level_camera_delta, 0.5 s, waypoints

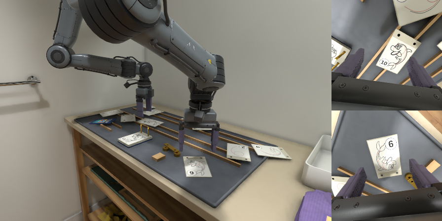R 106 291 584, 0 100 0, -100 0 1, 94. L -102 287 961, 0 100 -1, 31 0 95, 94. Base. Camera 372, 0 28 96, 100 -1 0

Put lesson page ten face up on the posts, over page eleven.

R500500500 L500505543501534500500
